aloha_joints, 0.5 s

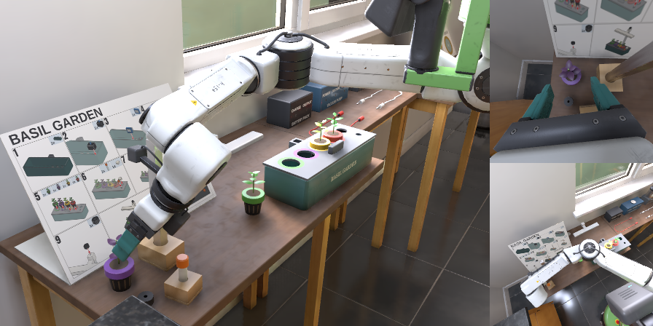R joints -8 92 -97 74 -121 82 89, 846 409 119, 57 -2 -82, -3 -100 0, 72. Torso joints 346. Base. Camera 423 976 604, 33 -83 -44, -93 -38 2
[-0.148, 1.606, -1.701, 1.300, -2.116, 1.424, 1.556, 0.76, 0.346, 0.000, 0.000, 0.000]

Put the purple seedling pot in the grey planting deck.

[-0.151, 1.584, -1.711, 1.268, -2.133, 1.393, 1.541, 0.76, 0.346, 0.000, 0.000, 0.000]
